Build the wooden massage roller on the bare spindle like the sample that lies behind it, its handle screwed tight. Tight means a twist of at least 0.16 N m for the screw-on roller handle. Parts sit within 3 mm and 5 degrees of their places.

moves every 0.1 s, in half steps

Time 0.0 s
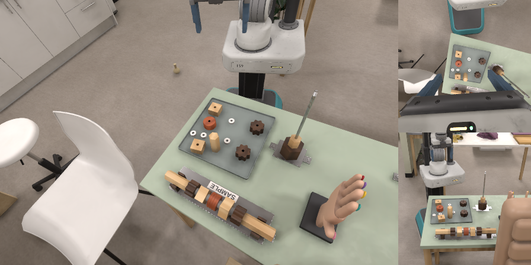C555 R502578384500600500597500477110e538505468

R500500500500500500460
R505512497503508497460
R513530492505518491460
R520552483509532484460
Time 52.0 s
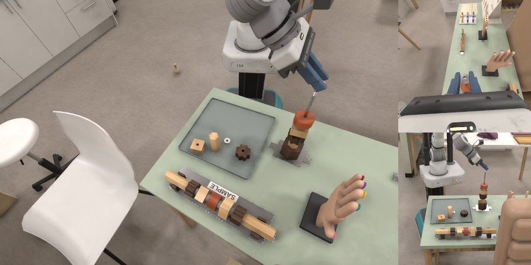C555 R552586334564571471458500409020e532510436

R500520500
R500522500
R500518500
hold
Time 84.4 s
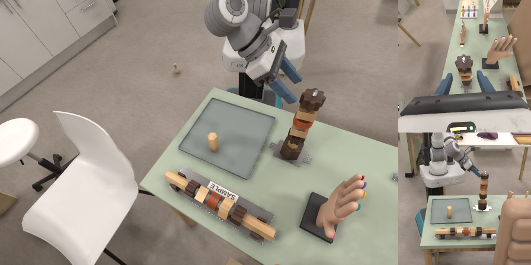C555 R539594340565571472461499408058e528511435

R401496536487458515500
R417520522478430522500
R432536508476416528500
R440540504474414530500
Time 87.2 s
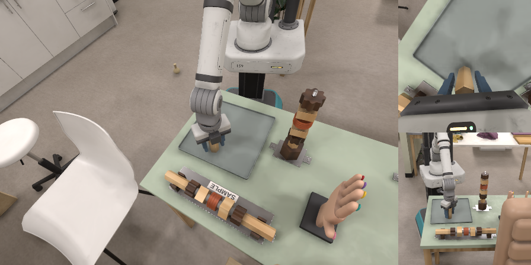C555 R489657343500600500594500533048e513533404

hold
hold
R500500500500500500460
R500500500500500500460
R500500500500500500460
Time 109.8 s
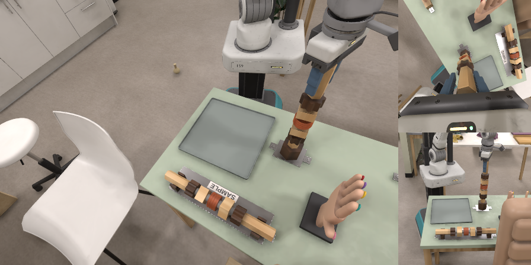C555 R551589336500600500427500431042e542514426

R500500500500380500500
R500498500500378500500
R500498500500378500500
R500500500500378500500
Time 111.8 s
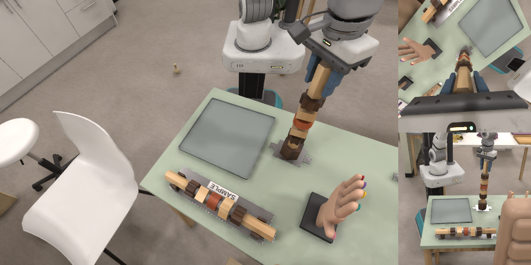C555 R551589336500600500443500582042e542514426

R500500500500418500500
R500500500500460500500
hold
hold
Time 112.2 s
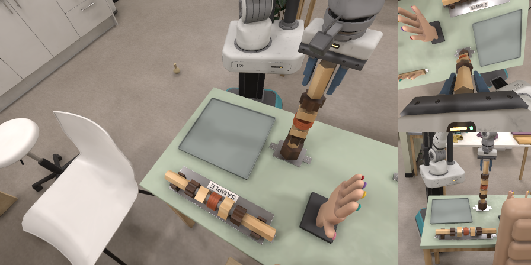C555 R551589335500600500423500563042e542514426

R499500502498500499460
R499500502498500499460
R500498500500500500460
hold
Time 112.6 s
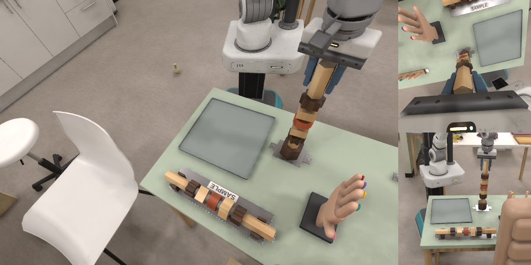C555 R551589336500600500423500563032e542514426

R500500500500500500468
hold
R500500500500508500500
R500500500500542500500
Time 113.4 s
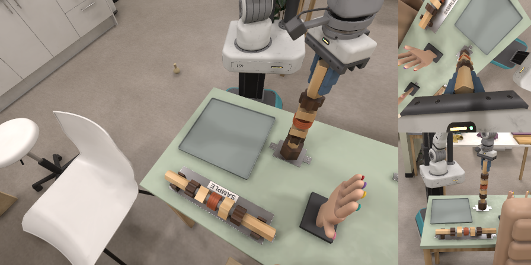C555 R551589335500600499484501599029e542514427

R499502502502622501500
R499502502502622501500
R499502502502622501500
R499502502502624501500
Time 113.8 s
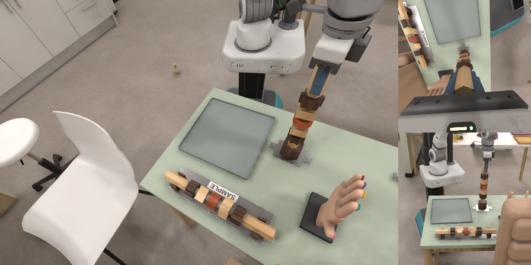C555 R551589335500600499567501574029e542514427

R499502502502624501500
R499502502502622501500
R499502502503622499500
R499502502503622499500
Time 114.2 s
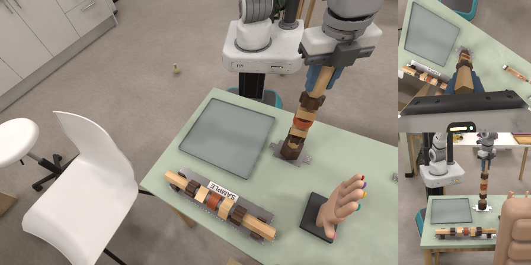C555 R551589335500600499600500494029e542514427

R501502503503622499500
R501502503503622499500
R501502503503624499500
R501502503503624499500
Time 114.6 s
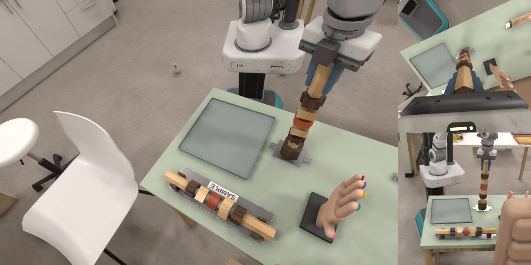C555 R551589335500600499557499418029e542514427

R502502501503622499500
R502502501503622499500
R500502500501622498500
R499502502501624498500
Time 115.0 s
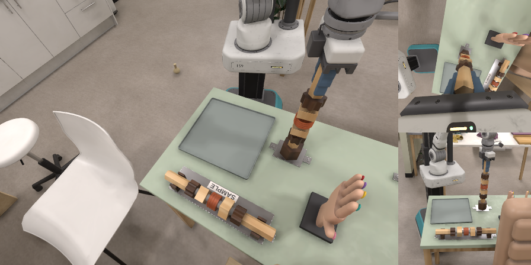C555 R551589335499600499472499404029e542514426

R499502502501622498500
R502502501501614498500
R502502501500600500500
R502502501500562500500
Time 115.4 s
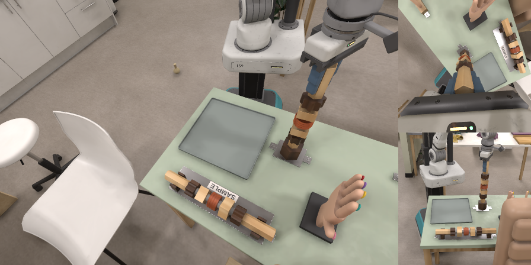C555 R551589336500600499411499455029e542514427

R500500500501524498500
hold
hold
R502500501500498500513
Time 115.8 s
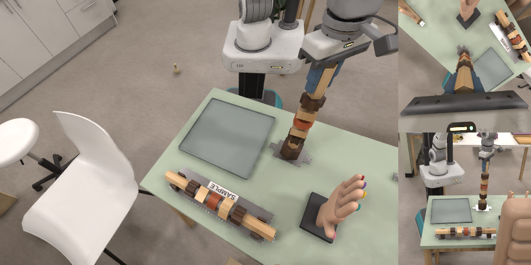C555 R551589336500600500406500465029e542514427

hold
hold
hold
R500500500500494500500
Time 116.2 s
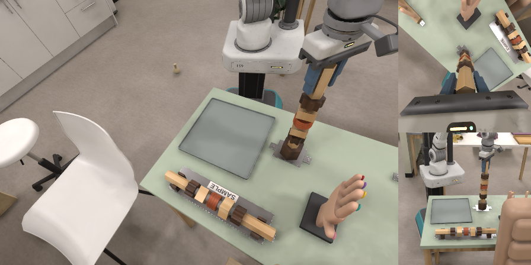C555 R551590336500600500407500464042e542514427

R500500500500460500500
R500500500500420500500
R500500500500394500500
R500500500500382500500
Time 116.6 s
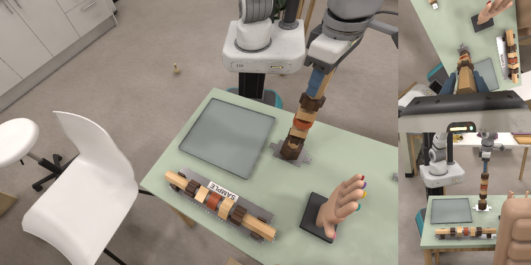C555 R551590336500600500435500424042e542514427

R500500500502378501500
R500500500502378501500
R500500500500378500500
R500498500500376500500
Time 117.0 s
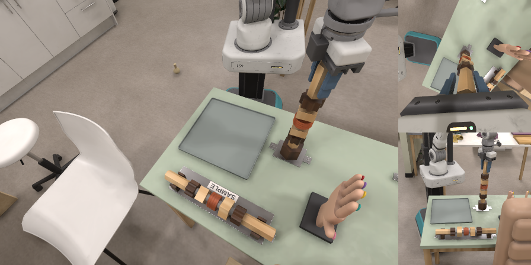C555 R551590335500600500518500402042e542514426

R499498502500376500500
R500500500500378500500
R500500500500378500500
R500500500500378500500
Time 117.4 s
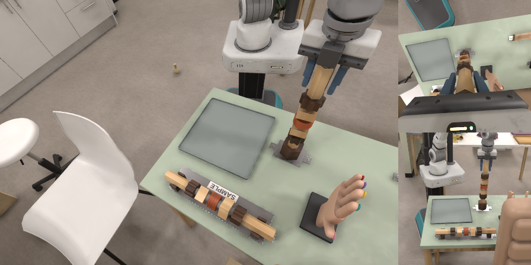C555 R551590335500600500593500463042e542514426

R500500500500378500500
R499498502500378500500
R499498502500378500500
R500500500502376501500
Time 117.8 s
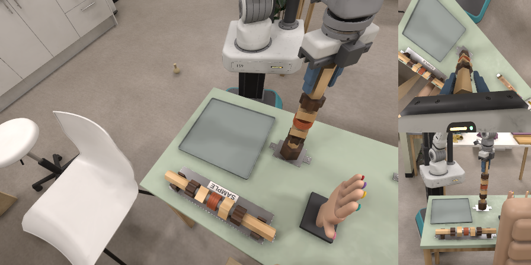C555 R551589336500600500587500550042e542514426

R500500500502376501500
R500500500500378500500
R500498500498378499500
R500500500500378500500
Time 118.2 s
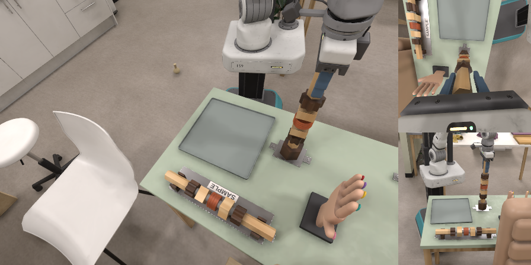C555 R551590336500600500526500597042e542514426

R500500500500378500500
R500500500500378500500
R500498500500386500500
R500500500500400500500
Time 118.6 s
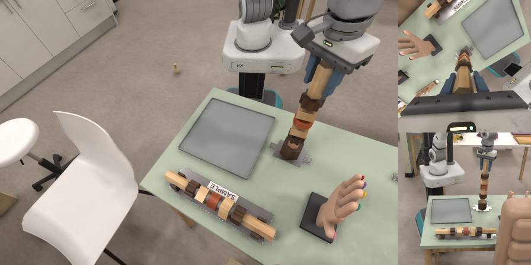C555 R551590336500600500443500582042e542514426

R500500500500438500500
hold
hold
R500500500
R500500500500500500460
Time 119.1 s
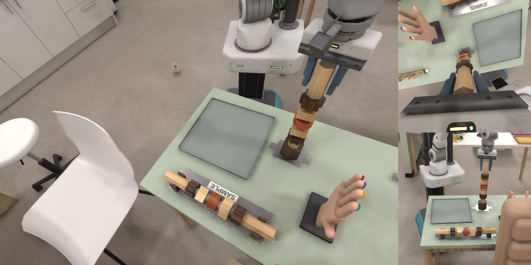C555 R551590336500600500423500564042e542514426

R500500500500500500460
R500500500500500500460
R500500500500500500467
hold
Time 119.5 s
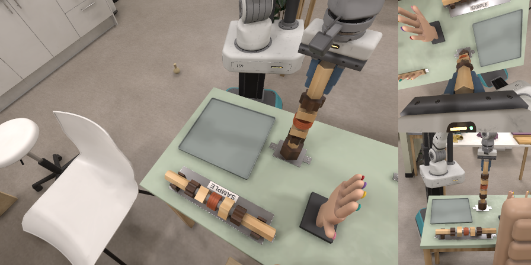C555 R551590335500600500423500563029e542514426

hold
R499500502500506500500
R499500502500536500500
R500500500500570500500
R500500500500598500500
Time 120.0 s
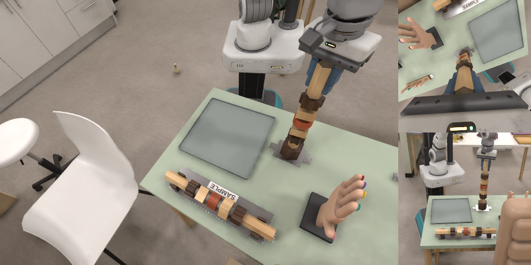C555 R551590336500600500441500581029e542514426

R500500500500614500500
R499500502500620500500
R499500502502622501500
R499500502502622501500
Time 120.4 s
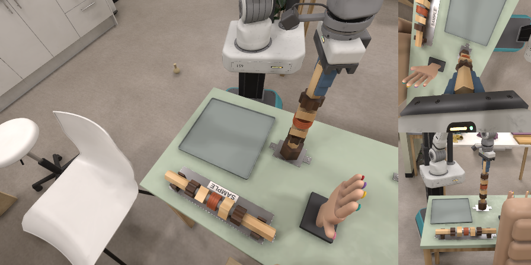C555 R551590335501600499523501597029e542514427

R499500502502624501500
R499500502502624501500
R499500502502622501500
R499500502502622501500
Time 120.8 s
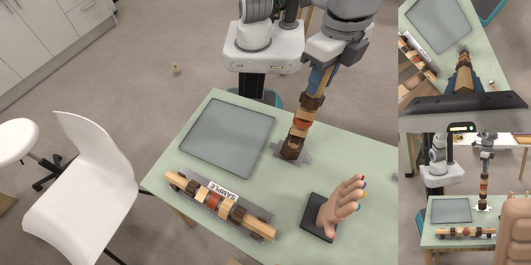C555 R551590335500600499590500543029e542514427

R499500502503622499500
R499500502503622499500
R499500502503624499500
R501500503503624499500
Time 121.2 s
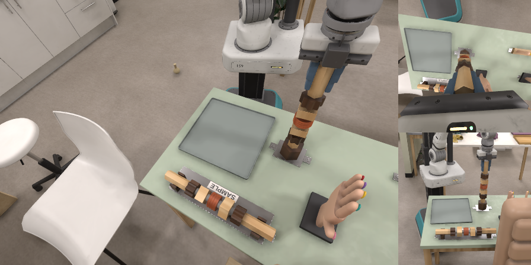C555 R551590335500600499590500456029e542514427

R501500503503622499500
R502500501503622499500
R500500500503620499500
R499500502503608499500
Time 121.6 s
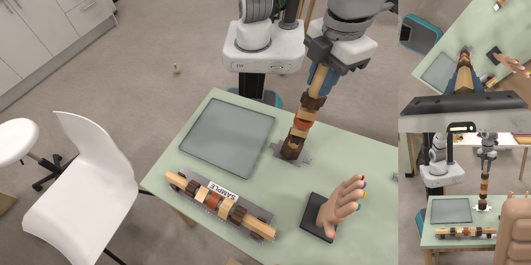C555 R551590335499600499523500403029e542514426

R501500503501590498500
R501500503501556498500
hold
R502500501502508501500
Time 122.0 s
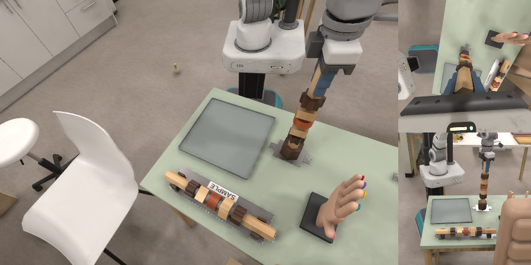C555 R551590335500600499482500402031e542514426

R501500503
hold
R501500503500502500530
hold
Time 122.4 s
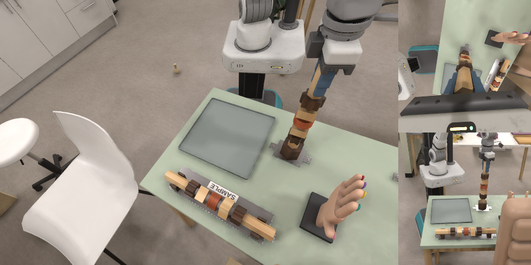C555 R551590335500600499481499402030e542514426

hold
hold
hold
hold
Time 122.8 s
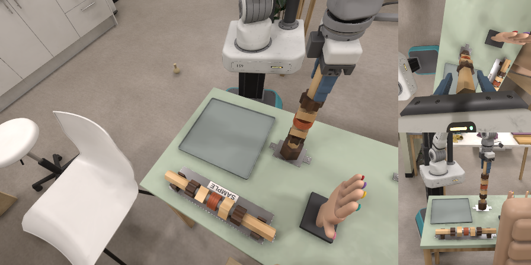C555 R551590336500600500480500402061e542514426

R496498501
R473494506
R448486513
R421476530
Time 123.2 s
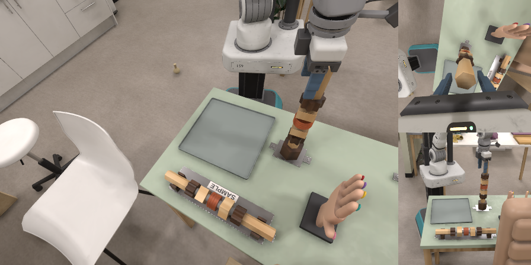C555 R544588337500600500480500402061e540513428

R410466545
R413456563
R425454573
R442462564
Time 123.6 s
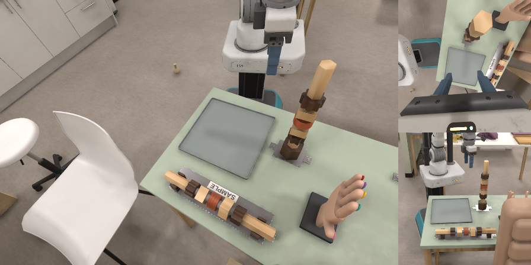C555 R526579351501600499480499402061e536509441

R460474546
R481488521
R494496506
hold
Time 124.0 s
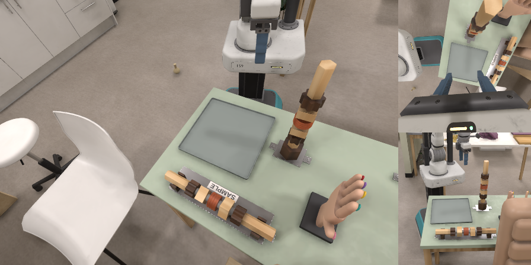C555 R522577355500600500480500402061e535507446

hold
hold
R500498500
hold
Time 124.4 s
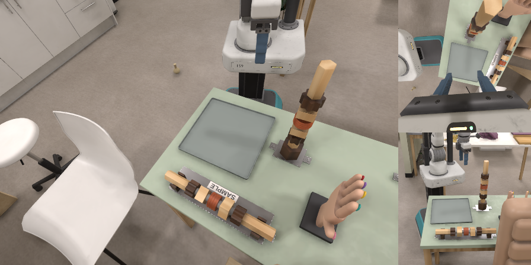C555 R522577355500600500480500402061e535507446

hold
hold
hold
hold
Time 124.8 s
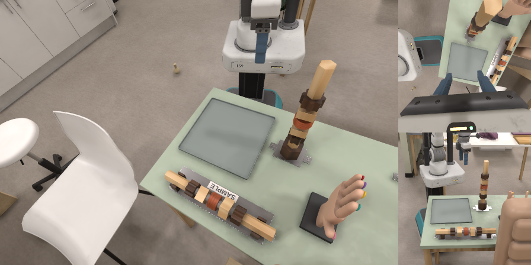C555 R522577355500600500480500402061e535507446

done
